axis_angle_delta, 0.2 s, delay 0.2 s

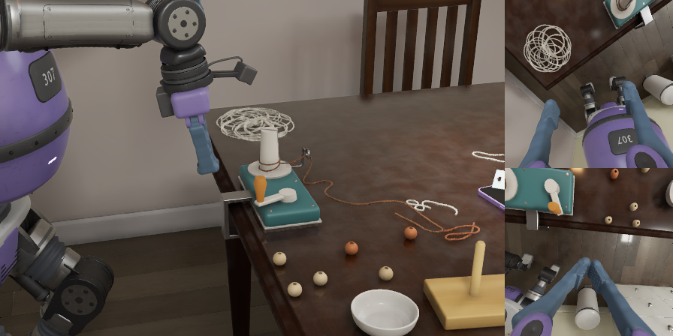R 547 -346 912, 17 4 -99, 19 -98 -1, 0. L 440 66 1041, 0 0 -100, 0 -100 0, 100. Camera 733 -1235 1313, -12 90 -41, 99 13 -2

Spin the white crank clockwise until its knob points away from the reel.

right position: 6.0 4.9 -5.3; rotation: 0.06 -0.74 0.67 5.7; gripper: 0.0
left position: 0.0 0.0 0.0; rotation: -0.37 0.93 -0.05 0.1
